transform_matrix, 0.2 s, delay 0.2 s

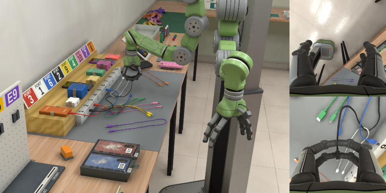R 322 -402 90, -1 0 -100, 99 -16 -1, 0, tips 18 -7 131, 18 6 131, -18 11 129, -18 -12 130. L 249 578 255, 0 0 -100, 100 10 0, 126, tips 18 74 147, 18 -74 147, -18 -74 147, -18 74 147. Base. Camera 847 1561 893, -27 -87 -41, -96 28 3
right matrix: 0.163 0.987 -0.007 0.322 0.987 -0.163 0.003 -0.402 0.002 -0.008 -1.000 0.090; gripper: 0.000; thumb: 0.018 -0.007 0.131; index: 0.018 0.006 0.131; middle: -0.018 0.011 0.129; ring: -0.018 -0.012 0.130
left matrix: -0.100 0.995 0.000 0.249 0.995 0.100 0.000 0.578 0.000 0.000 -1.000 0.255; gripper: 0.126; thumb: 0.018 0.074 0.147; index: 0.018 -0.074 0.147; middle: -0.018 -0.074 0.147; ring: -0.018 0.074 0.147
base: 0.000 0.000 0.000

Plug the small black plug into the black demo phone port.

right matrix: -0.395 0.919 -0.010 0.373 0.918 0.395 0.019 -0.352 0.021 -0.002 -1.000 0.091; thumb: 0.018 0.014 0.113; index: 0.018 -0.025 0.103; middle: -0.018 -0.018 0.106; ring: -0.018 0.018 0.106
left matrix: -0.100 0.995 0.000 0.250 0.995 0.100 0.000 0.578 0.000 0.000 -1.000 0.255
